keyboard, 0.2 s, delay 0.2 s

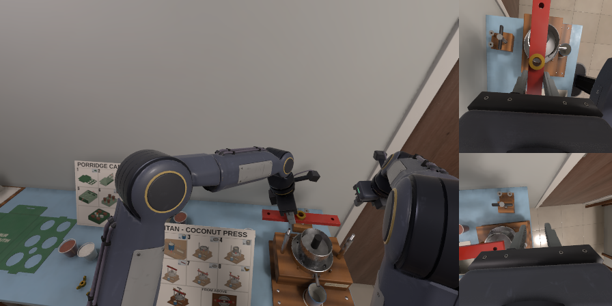R 429 486 403, 18 91 36, 98 -15 -12, 38. L 195 525 385, 34 94 -3, -9 0 -100, 32. Base. Camera 802, 0 59 81, 100 0 0

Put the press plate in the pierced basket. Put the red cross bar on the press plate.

L> d19 f9 s7 x9
